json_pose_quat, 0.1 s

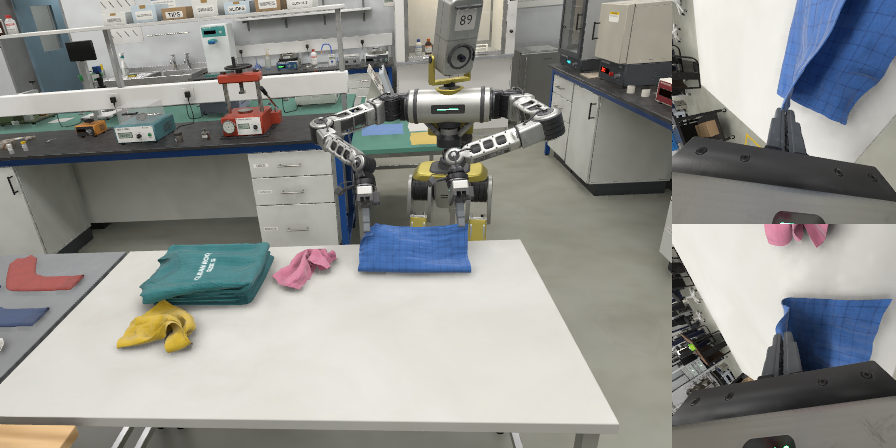R 590 -206 917, 61 13 -78, -76 -16 -63, 2. L 526 72 917, 62 14 -77, -76 -17 -63, 2. Base. Camera 1900 124 1571, -86 -28 -42, -27 96 -8
{"right": {"position": [0.590, -0.206, 0.917], "rotation": [0.259, -0.734, 0.593, -0.207], "gripper": 0.002}, "left": {"position": [0.526, 0.072, 0.917], "rotation": [0.262, -0.735, 0.590, -0.210], "gripper": 0.002}, "base": [0.000, 0.000, 0.000]}

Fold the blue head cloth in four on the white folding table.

{"right": {"position": [0.574, -0.210, 0.903], "rotation": [0.273, -0.729, 0.589, -0.218], "gripper": 0.003}, "left": {"position": [0.510, 0.069, 0.902], "rotation": [0.276, -0.730, 0.586, -0.220], "gripper": 0.000}}
